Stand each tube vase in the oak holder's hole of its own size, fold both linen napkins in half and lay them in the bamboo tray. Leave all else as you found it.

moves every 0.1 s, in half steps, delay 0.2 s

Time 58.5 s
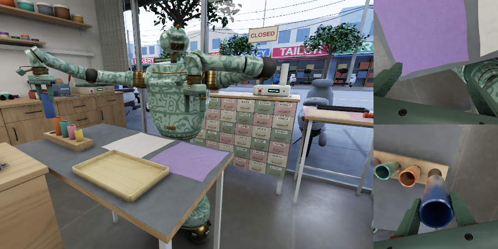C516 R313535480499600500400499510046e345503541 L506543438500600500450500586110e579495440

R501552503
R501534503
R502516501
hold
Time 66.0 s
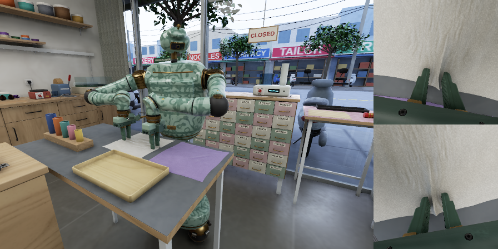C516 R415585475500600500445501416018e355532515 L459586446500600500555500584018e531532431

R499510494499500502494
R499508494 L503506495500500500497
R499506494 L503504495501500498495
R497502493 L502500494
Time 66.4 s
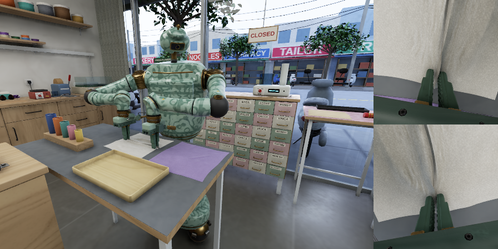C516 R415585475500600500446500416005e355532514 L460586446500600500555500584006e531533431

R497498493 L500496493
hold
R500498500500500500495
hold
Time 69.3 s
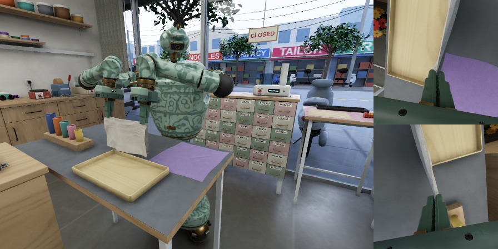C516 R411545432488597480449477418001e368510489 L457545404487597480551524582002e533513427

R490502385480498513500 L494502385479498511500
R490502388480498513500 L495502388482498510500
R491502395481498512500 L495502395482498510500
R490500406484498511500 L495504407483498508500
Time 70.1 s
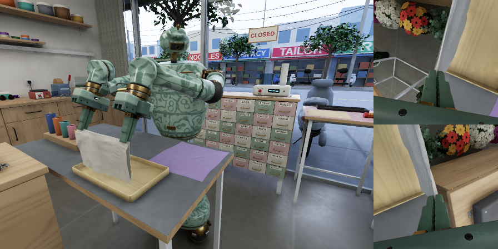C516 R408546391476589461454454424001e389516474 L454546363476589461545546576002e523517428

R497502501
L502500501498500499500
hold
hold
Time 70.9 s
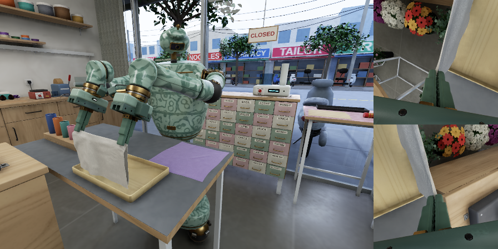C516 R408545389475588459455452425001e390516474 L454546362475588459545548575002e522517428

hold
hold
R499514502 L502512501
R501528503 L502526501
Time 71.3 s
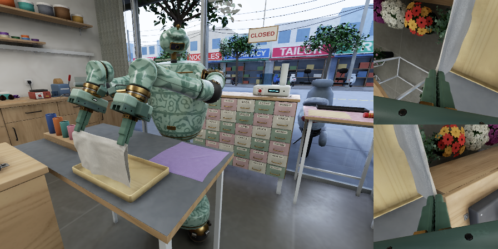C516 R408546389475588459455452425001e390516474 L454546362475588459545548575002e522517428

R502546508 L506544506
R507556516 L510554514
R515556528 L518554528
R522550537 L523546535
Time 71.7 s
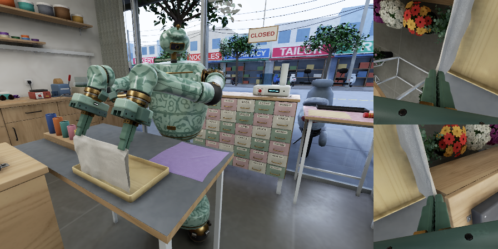C516 R408552390475588459455452425001e389521475 L454553362475588459545548575002e525522428

R524546544500500500500 L526544542
R524546544 L527544543
R524544544 L527544543
R524544544500500500500 L527544543
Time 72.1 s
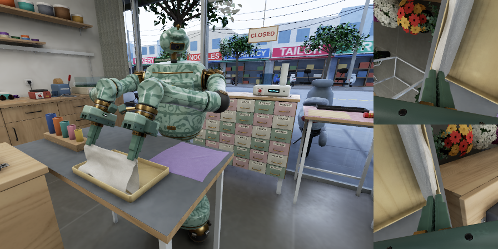C516 R413562397475588459455452425001e385528479 L458563370475588459545548575002e535530429

R524544544 L526544545
R524544544 L527544543
R524544544 L527544543
R524542544 L526542542
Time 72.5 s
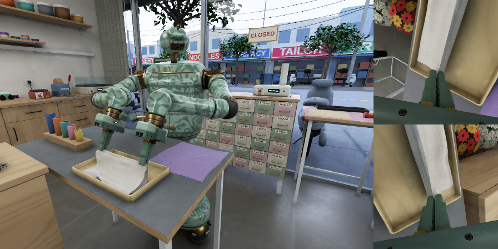C516 R418572406475588459455452425001e383534482 L464572378475588459545548575002e544536432

R521532534 L521534534
R515524526500500500514 L517524525500500500514
R506514513 L509514515e512500503
hold
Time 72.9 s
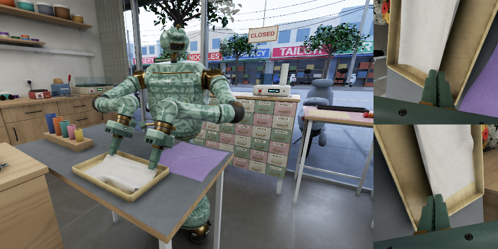C516 R423580414475588459455452425001e383538484 L468580386475588459545548575004e551541435

hold
hold
R502498501 L500498500
hold
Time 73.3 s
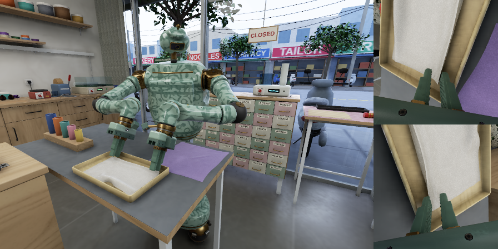C516 R423581415475588459455452425015e382539485 L469581387475588459545548575016e551540434

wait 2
R503488507 L503488507
R507474511 L508472514
R513454520 L514454523
R521442530501500498503 L522442528501500498500
R535438534505500496500 L536438532505500496500
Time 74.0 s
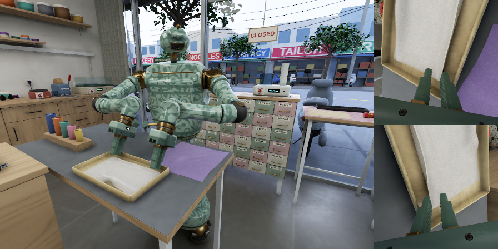C516 R424578416475588459455452425015e382536484 L470578389475588459545548575016e553538434

R552446537510502495503 L554444534509500494505
R575464535517502492500 L581464532516500489500
R595484534522502488504 L603484527523502486509
R606496531527502484500 L614496525527502484500
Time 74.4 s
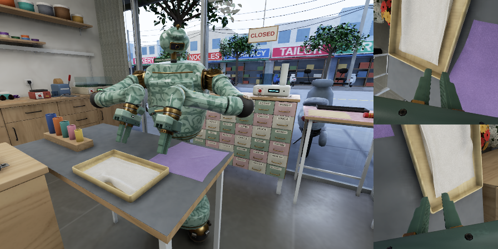C516 R432566423477590463453456423021e385528479 L479566395478590462546544577021e562530434

R607500529527502484504 L619500525527502484504
R606502531525502483500 L619500525527502484500
R606502531525502483503e572498476 L620500524528500482504
R598500529524502484500e570502483 L611500523527500484500
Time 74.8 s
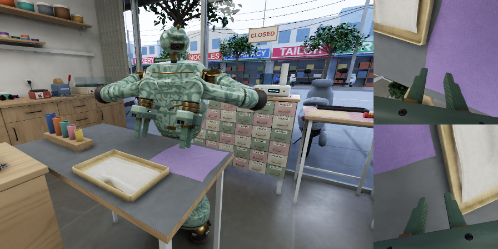C516 R454565429487597480448476418029e399523471 L502565400487597479551525582029e578524440

R588500525521502485500e565502487 L600498521526500485500
R565500520516500489500e548502492 L575498516518502490500
R541500514510500492500 L547500511511502493500
R518500505505500496500 L523500505506500494500
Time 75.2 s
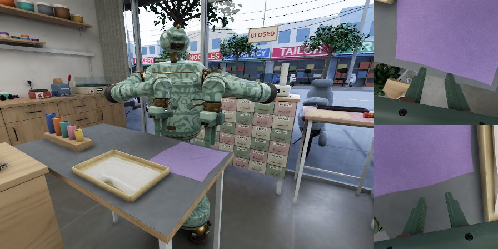C516 R475565435498600498446497416032e412523468 L525565405498600497553503585033e587519446

R506498502
hold
R499498502
R499502502 L499502502
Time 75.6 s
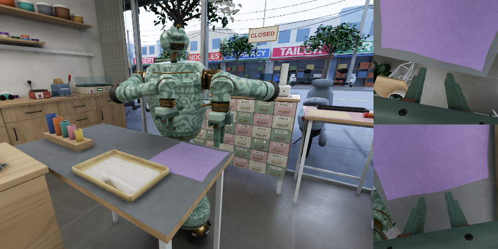C516 R477565436500600501446500416032e414523468 L528565405500600500553500585033e588519446

R500510500 L496510502
R503524502 L491524506
R506548502 L483550508500502500500
R508568503 L476570511
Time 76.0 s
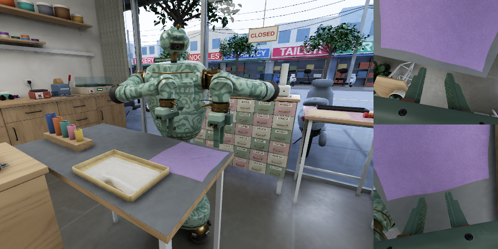C516 R477567436500600500446500416032e414525468 L528567405500600500553500585033e588520446

R508574503 L479576511500502500500
R505566503e510554518 L486568508
R503550502 L492550505
R501532503 L496532502
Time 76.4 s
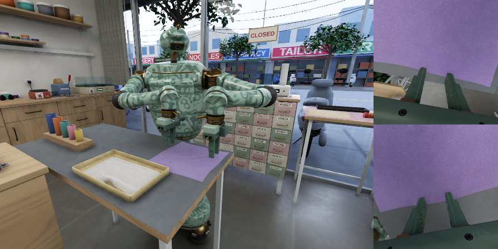C516 R479580436499600501446500416032e416535471 L524581407500600500554499584033e585527446

R499514502 L499514502
R497512501500500500493 L501506503500500500492
hold
R495512497499502502490 L501506498500500500490
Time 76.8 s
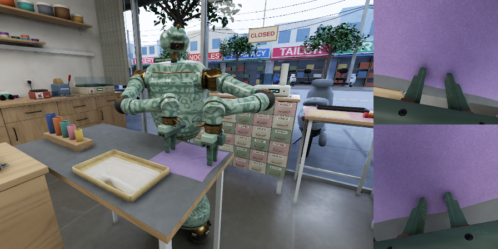C516 R479585437500600500446500416030e417538472 L523586408500600500554500584033e585528446

R496512495 L502506497500500500490
R495510492498500503491 L502506497500500500490
R497510493498500503500 L503506495
R497510493499500502497 L503506495500500500496
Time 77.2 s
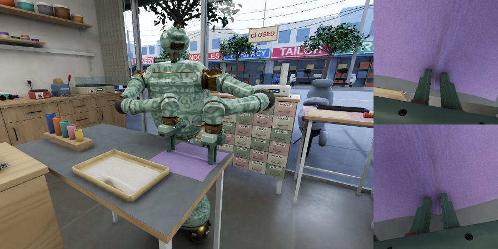C516 R480585437501600501445501416009e417538472 L523586408500600500555500584011e585528446

R497510493499502502500 L503504495
R495506492 L502502497500500500495
R495504492 L502498497
R497500493499500502495 L502496497
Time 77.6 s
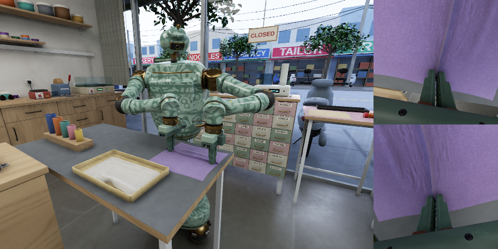C516 R480585437501600501445501416003e417538472 L523586408500600500555500584002e585528446

L501496498
R498500499497500501500
hold
hold
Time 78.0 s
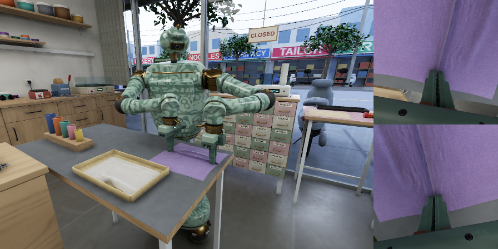C516 R480585436500600501445501416001e417537472 L523585407500600500555500584002e585528446

R498488499 L502486501
R497470501 L502470501
R499444502 L500442500
R499420502 L499420502
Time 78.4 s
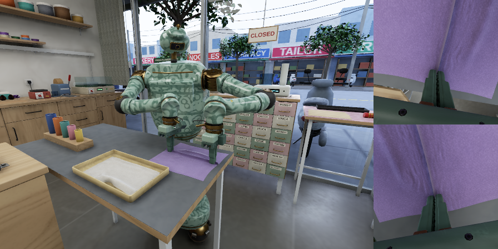C516 R480584436500600500445500416001e417536471 L524584407500600500555500584002e586527446

R500402500 L499402502
R500394500 L500394500
R493392496499500502500e497420486 L492390495499500502500
R480398487498500503500e490426494 L479396489498500503500
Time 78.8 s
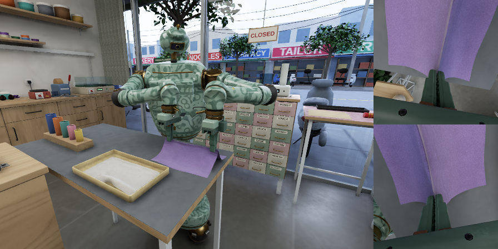C516 R480567436500600499445500416001e416521468 L523567407500600499555500584002e586518444

R453418470494500506500e477440499 L455418474494498506500
R429442455490500508500e462460504 L431442456489498507500
R411472446486500510500e452488508 L414472446486498508500
R404490439484498511500 L407492441483500508500
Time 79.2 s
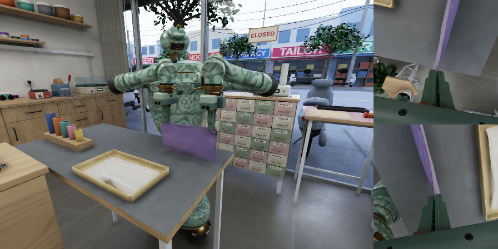C516 R471546430497600495446494416001e411509467 L515546402497600495554506584002e578511438

R404498439484498511500 L405502440482500510500
R402500441484498511500 L405502440481498512500
R404502442484500511500 L405502440481498512500
R404502439483500513500e468534513 L405502440481498512500
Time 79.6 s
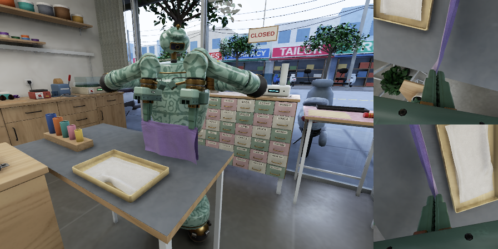C516 R454545419491598485447483417001e401511469 L498545391491599486553517583002e562514431

R404502439483498513500 L406502439481498512500
R405500440484498511500 L406504439481498512500
R404500439482500510500 L406504439481498512500
R404500439481500512500 L407502441481498512500
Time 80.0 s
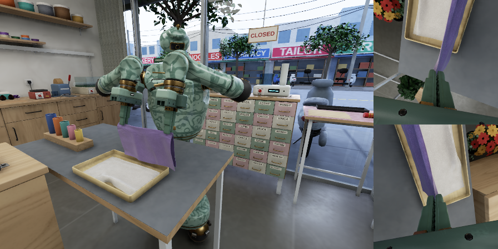C516 R434546406484595474450469419001e396517472 L478545379484595474550530581002e545517427

R409500445483498513500 L412502445482498510500
R419498452486498510500 L423502449483498508500
R441498463489500507500 L444500462486500508500
R463500477492500505500 L466500476490500505500
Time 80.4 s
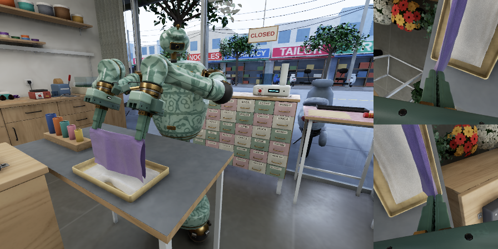C516 R414546394477590463453457423001e392520474 L459546367478591464547542578002e527517427

R485500490495500504500 L487500487
hold
hold
hold
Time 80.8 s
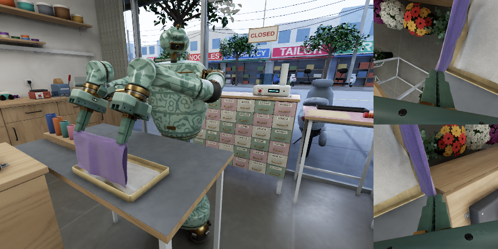C516 R407546390475588459454452425001e391520474 L453546363475588459545548575002e522516428

hold
hold
hold
hold
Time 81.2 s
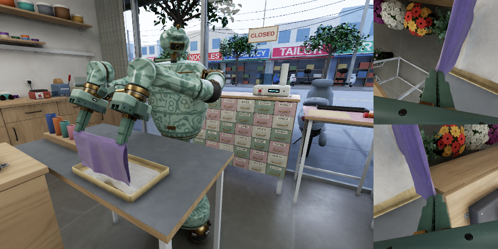C516 R407546390475588459454452425001e391520474 L452546363475588459545548575002e522517428

hold
hold
hold
R500512500 L503512499
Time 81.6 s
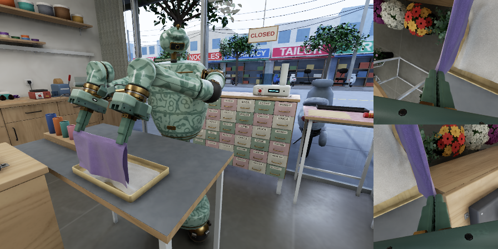C516 R407546390475588459454452425001e391520474 L453546363475588459545548575002e522517428

R501526503 L503528502
R504544509 L507546507
R510552518 L512554515
R518554528 L519554526
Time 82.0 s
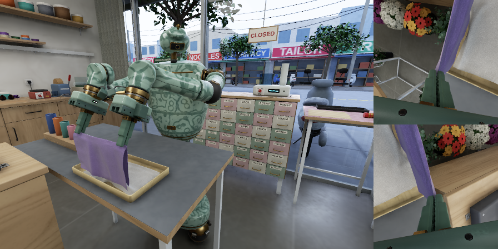C516 R407549390475588459454452425001e390523475 L453550363475588459545548575002e523520428

R524548537 L524548537
R526544542500500500500 L528544541
R526544545 L527544543
R524544544 L527544543
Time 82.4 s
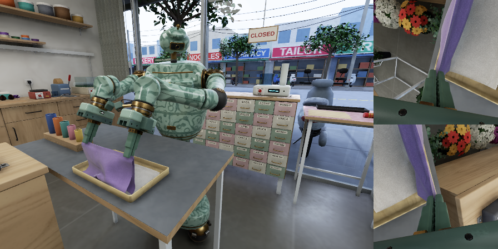C516 R411560396474587459454452425001e387531478 L456560369475588459545548575002e532528429

R524544544 L527546543
R526542542 L530546542
R526542542 L530544542
R526544542 L527544543
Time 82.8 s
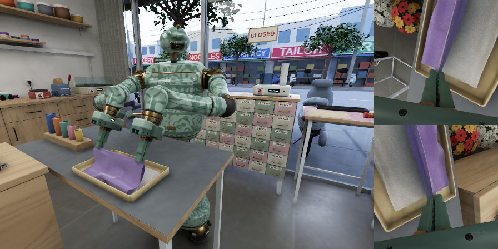C516 R416569405474587459455452425001e385537482 L461569377475588459545548575002e541534431

R524542541 L526542542
R519534533501500498500 L521536534
R515524526501500498514 L517526525500500500514
R508512514 L510514514
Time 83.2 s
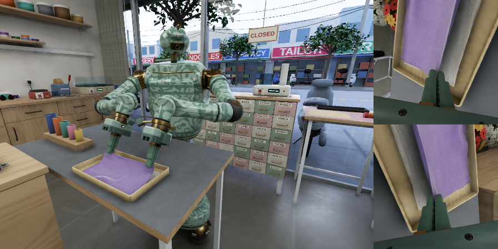C516 R421578413474588459455452425001e385543486 L466578386475588459545548575002e549540434

L504504505
hold
hold
hold
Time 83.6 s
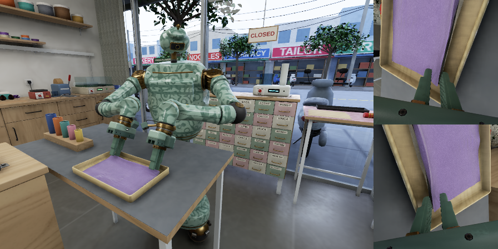C516 R423581415475588460454452425015e385544486 L468581388475588459545548575016e551541435

hold
R503488507 L503488507
R507474511 L506474513
R512456522 L512456522
R517442530500500500506 L517442530501500498506
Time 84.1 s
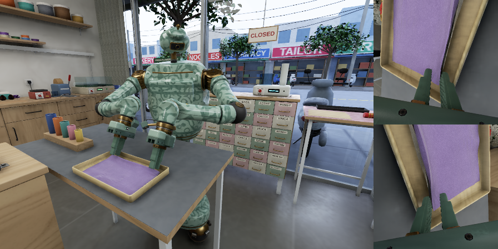C516 R423578416475588459454452425015e384543486 L469578389475588459545548575016e552540434

R521434534504500498500 L523434535504500498500
R524430541508500495516 L524428541508500495518
R530426550515500491500 L529426551516500489500
R535426557522500488517 L533426561523500486517
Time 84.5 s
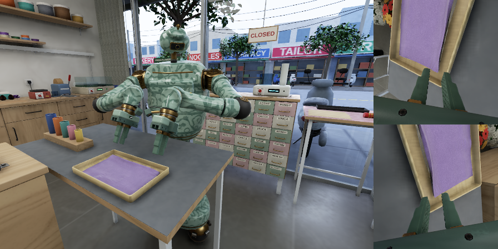C516 R428565423476589461454455424037e382536483 L473565396476589461546546576038e556533433

R537428561528500485500 L536428563527500484500
R534436559528502485506 L534434559527500484505
R526452545522502488500 L526450545523500486500
R517470530515500491500 L517468530515500491500
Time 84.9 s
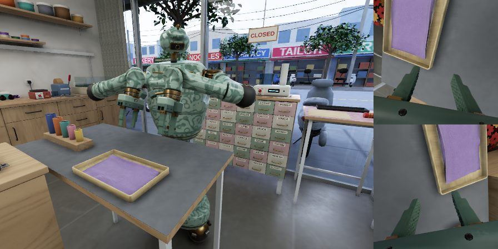C516 R435551435485596476450472418060e381517479 L480551408486596476549528582060e558518430

R508484514 L508486514
hold
L502498501
hold
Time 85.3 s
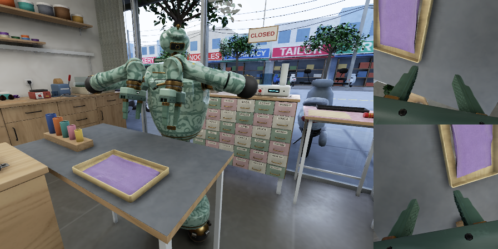C516 R437547439489598483450480416060e380512479 L482547412490598482550520584060e558513429

hold
hold
hold
hold
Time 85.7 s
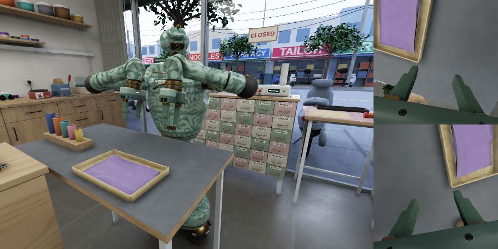C516 R437547439489598483450480416060e380512479 L482547412490598483550520584060e558513429

hold
hold
hold
hold
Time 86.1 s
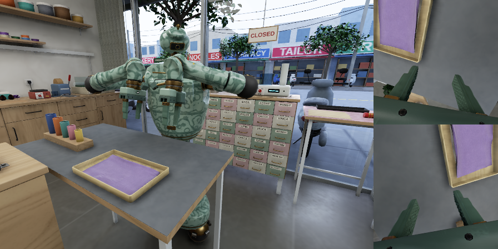C516 R437547439489598483450480416060e380512479 L482547412490598483550520584060e558513429

done
